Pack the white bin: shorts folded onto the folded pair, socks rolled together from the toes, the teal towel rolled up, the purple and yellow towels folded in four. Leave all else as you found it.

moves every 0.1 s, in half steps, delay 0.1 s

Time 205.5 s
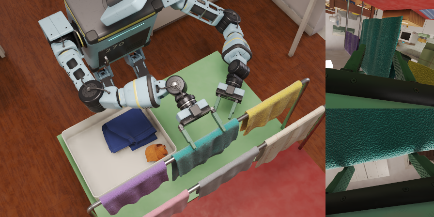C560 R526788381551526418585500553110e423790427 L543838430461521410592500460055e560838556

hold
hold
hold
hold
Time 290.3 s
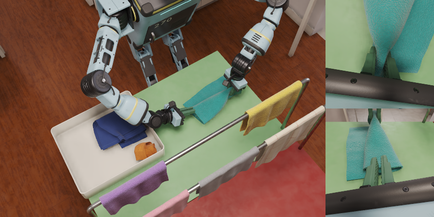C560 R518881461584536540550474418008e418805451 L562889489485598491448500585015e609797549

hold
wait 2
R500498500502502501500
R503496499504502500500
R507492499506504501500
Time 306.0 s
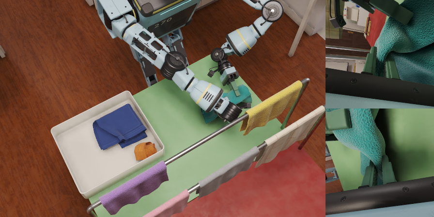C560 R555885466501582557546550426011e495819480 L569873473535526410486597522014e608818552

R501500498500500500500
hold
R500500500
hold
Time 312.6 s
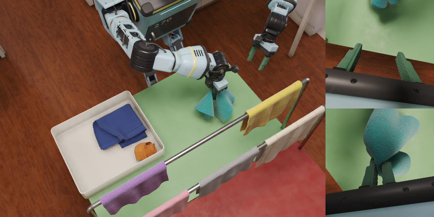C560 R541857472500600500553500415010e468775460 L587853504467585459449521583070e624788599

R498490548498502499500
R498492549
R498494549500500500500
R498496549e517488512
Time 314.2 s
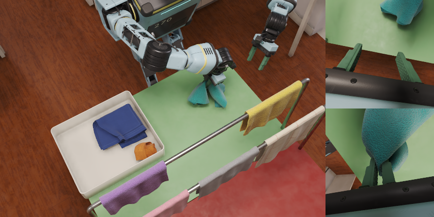C560 R533868488474596506551519416010e480782465 L587853504467585458449521583070e624788599

R482512468503500508500 Le500496500
R486508476502500505500
R492502488
hold
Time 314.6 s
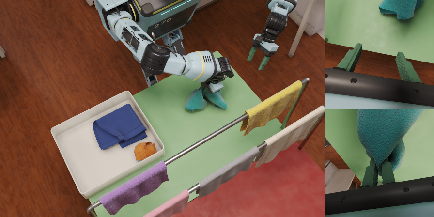C560 R529871481468594507551524417010e478784463 L588852504467585458449521583070e624788599

hold
hold
hold
hold
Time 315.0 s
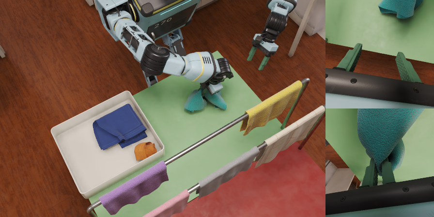C560 R528871481468594507551524417010e478784463 L587853504467585458449521583070e624788599

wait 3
L486506498499500506506
L469512497498502514516
L451518496498504523500
L440524493498504528511
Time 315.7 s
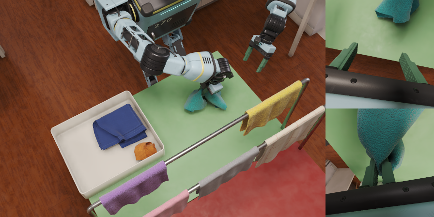C560 R528871481468594507551524417010e478784463 L583854503460582458448518584086e624789598

L435530488497504531500e501528474
L435530484497504531506
L434530481497502527500
L435532479496502523500
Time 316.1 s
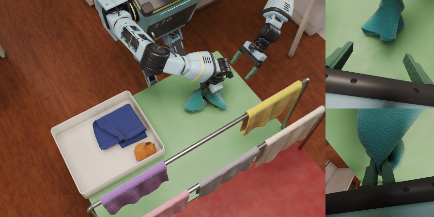C560 R528871481468594507551524417010e478784463 L569861500442570458448507585102e624795592

L438532477495502520500
L439534475494500517505e492540459
L442536474495500515500
L443534475496500514500
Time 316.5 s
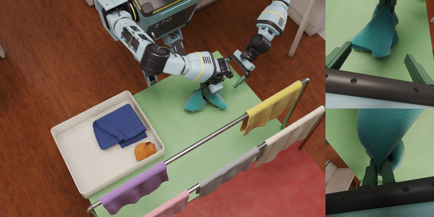C560 R528872481468594507551524417010e478784463 L555868495432559457448502585107e623805584

L453528479497500512500
R500500500 L468520483497500507500
L484510491
hold
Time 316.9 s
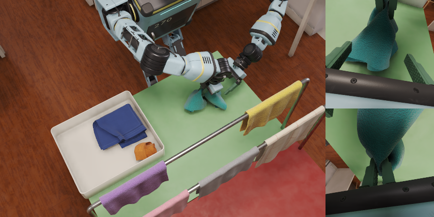C560 R528871481468594507551524417010e478784463 L546874490428553456448500585107e620814577

hold
hold
L491508485
L481514469
L471518467e484510458
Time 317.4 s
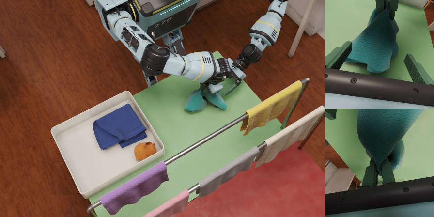C560 R528871481468594507551524417010e478784463 L545874489428553456448500585107e620815575

L468520473500498500500e483508460
L466522478e482510461
L467520481e482510466
L481512489e489508480
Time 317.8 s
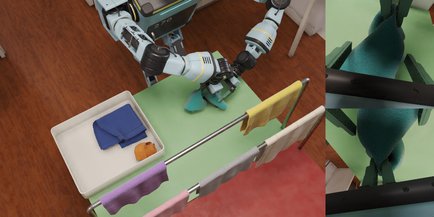C560 R528871481468594507551524417010e478784463 L538879483428553455447500585107e616818566

Le496502494
L500500500
hold
hold
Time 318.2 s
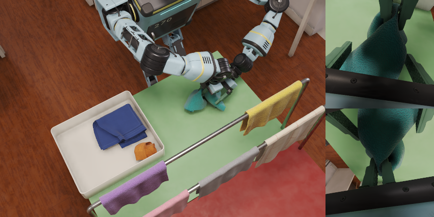C560 R528871481468594507551524417010e478784463 L536880481428553455447500585107e614818563

hold
L499500502499502502489
L498500504501502503475
L498502504
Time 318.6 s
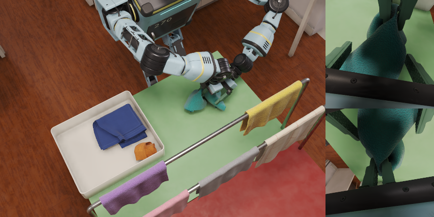C560 R528871481468594507551524417010e478784463 L536880481427553456448500585107e614819564

L498500504500500500462
L498500505
L497498507500500500460
L495500506500500500469
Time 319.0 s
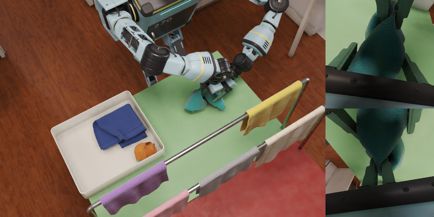C560 R528871481468594507551524417010e478784463 L535880482427553456448499585080e614819564

hold
L497500501
L499498502500500500490
L500500500500500500490
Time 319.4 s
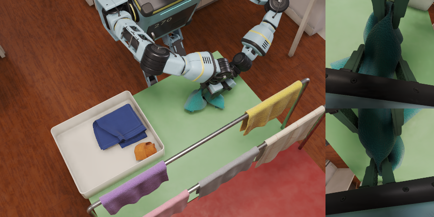C560 R528871481468594507551524417010e478784463 L534880483427553456448499585049e615819564

L501500498500500500495
L500500500
hold
hold
L500500500500500500490
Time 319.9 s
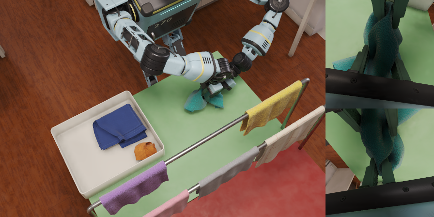C560 R528871481468594507551524417010e478784463 L535880483427553456448499585042e615819564

L500500500500500500490
L500500500500500500497
hold
hold
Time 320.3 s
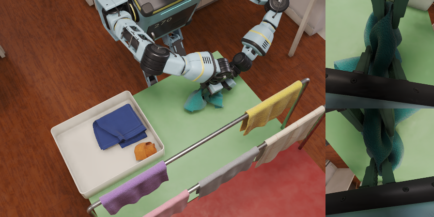C560 R528871481468594507551524417010e478784463 L535880483427553456448499585029e615819564

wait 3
L500500500500500500495
hold
L500500500500500500495
hold
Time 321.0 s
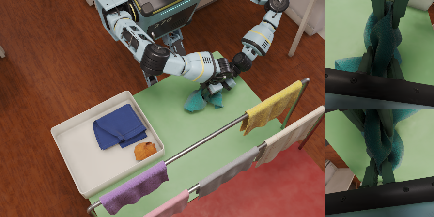C560 R528871481468594507551524417010e478784463 L535880483427553456448499585025e615819564

L500500500500500500495
hold
L500500500498500499495
hold
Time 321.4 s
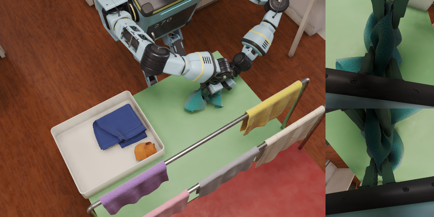C560 R528871481468594507551524417010e478784463 L535880483427553456448499585020e615819564

L500500500500500500500
hold
L500500500500500500495
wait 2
R503504499505502498500 L506500501502500496500
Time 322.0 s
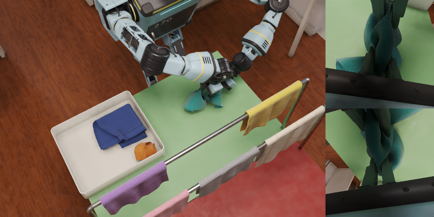C560 R528871481468594507551524417010e478784463 L535880483427553456448500585019e615819564

R507510499510502493500 L514502504504500491500e502462486
R510516498512504488500 L520502505508500486500
R511518496515506485500 L526502505510500483500
R513522495518506484500 L530504507511500481505
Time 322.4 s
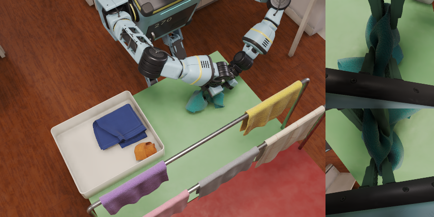C560 R530874480474596515550526418010e476787462 L538881484432560458448500585019e615812562

R513524495516506483500 L532504506513500482500
R511526494518508484500 L533506504513500480500
R512526492520508485500 L533506504512500479500
R513528491519508487500 L536508503512500479505
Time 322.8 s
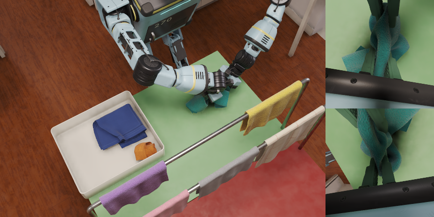C560 R534878479488595530550532419010e470794458 L544882485442573464448500585018e613799556

R511528490518508489500 L537510501513500480500
R509526491515506491500 L532510501512500483500
R502522490510504493500 L526506501508498488505e494488493
R497514492 L518504504
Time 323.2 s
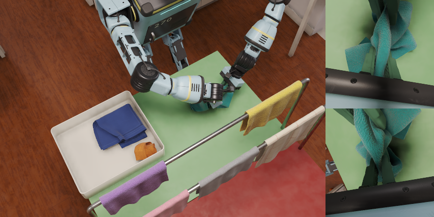C560 R538883478499591542549537421010e467803456 L550885485452583471448500585017e609790550

L512500503501500498500
hold
hold
hold
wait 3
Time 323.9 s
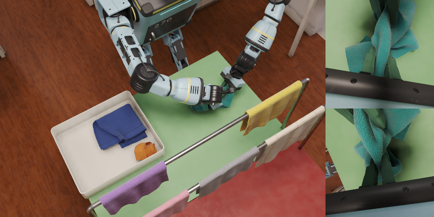C560 R538884478501590543549538421010e466805456 L551885485454584472448500585017e609790550

hold
R500500500500500500500
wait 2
L503498503
hold
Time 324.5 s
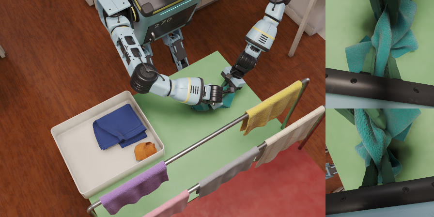C560 R539883478502590544549537421010e466805456 L551885485454584472448500585017e609790550

R500500500500500500500
hold
hold
hold
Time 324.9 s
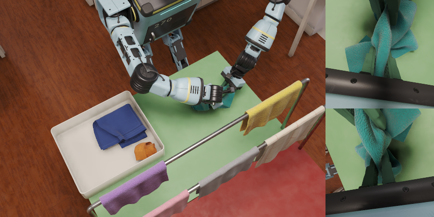C560 R539883479502590544549537421010e466805456 L551885485454584472448500585017e609790550

R500500500500500500500
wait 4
R498500499500500500540
hold
hold
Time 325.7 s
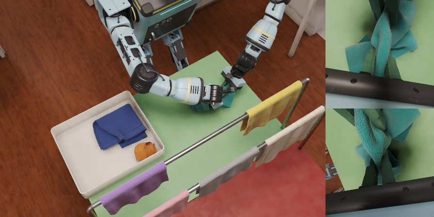C560 R540883479503590544549537421012e466805456 L551885485454584472448500585017e609790550

hold
hold
hold
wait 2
R490494489496498505504
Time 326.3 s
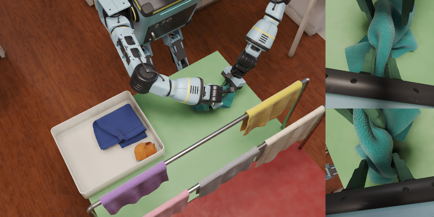C560 R539883479503590544549537421050e466805456 L551885485454584472448500585017e609790551

R480488480494498508512 L502500501501500498500e500502500
R483476475493500506500 L502500501502500496500
R487464475493498501510 L502500501502500495500e500498500
R487458475489498500500 L504500502503500493500e497496497
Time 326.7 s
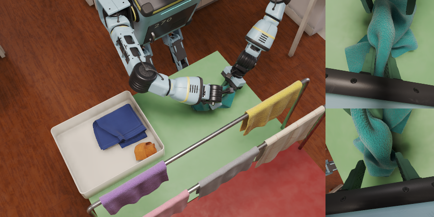C560 R537881475499591541548536420062e465802455 L552885485455585472448500585017e609790550

R484462477487498501509 L506502505504500491500e494492493
R480468480485498500500 L509502504508500486500e489486486
R478476486486498498510 L515504507513500482500e484484482
R480480487484498497500 L520502505512500477500e487488485
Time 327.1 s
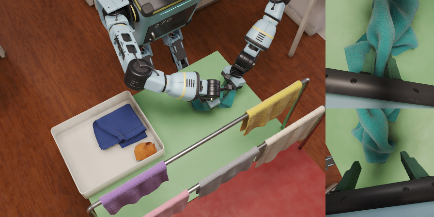C560 R533872470499595532550528418081e460794454 L553885486461589476448500585017e608789549

R481482489482498496508 L521502507512500477500e487492485
R478490490480498500500 L520504509514500478500e489498486
R478494490479498502506 L520502505512500477500e489500486
R477502492477498503500 L517504506512500479500e489504486
